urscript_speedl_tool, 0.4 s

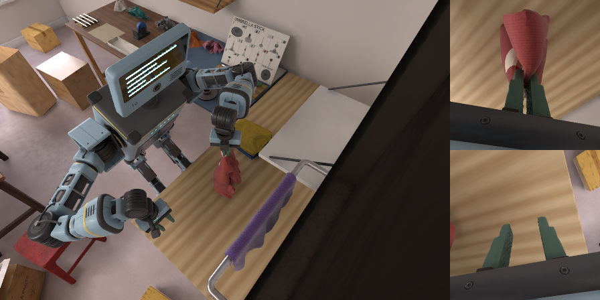R -254 911 318, 24 97 3, -73 20 -66, 36. L -25 815 567, 0 100 0, 99 0 -13, 6. Base. Camera 1854, -3 81 58, 100 4 0

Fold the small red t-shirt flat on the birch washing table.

speedl(in_tool([0.000, 0.000, 0.000, 0.00, 0.00, 0.00]), a=5) # right
rq_move(172) # right
speedl(in_tool([0.028, 0.014, -0.010, 0.00, 0.00, -0.56]), a=5) # left
rq_move(239) # left
set_base([0.000, 0.000, 0.000])
